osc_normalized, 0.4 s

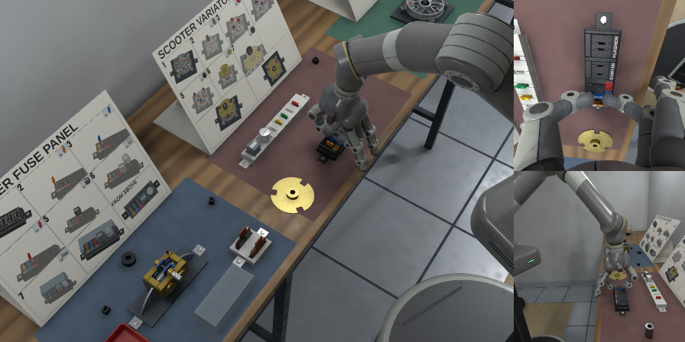R 544 215 39, 5 2 -100, -92 -39 -6, 11, tips 0 -20 158, 30 99 175, 0 15 159, -30 99 175. Camera -199 908 1253, 50 -31 -81, -52 -85 0

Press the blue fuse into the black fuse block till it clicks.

[0.029, 0.004, 0.095, 0.000, 0.000, 0.000, 0.71, 0.000, -0.060, 0.005, 0.000, 0.022, -0.013, 0.000, 0.078, 0.013, 0.000, 0.022, -0.013]
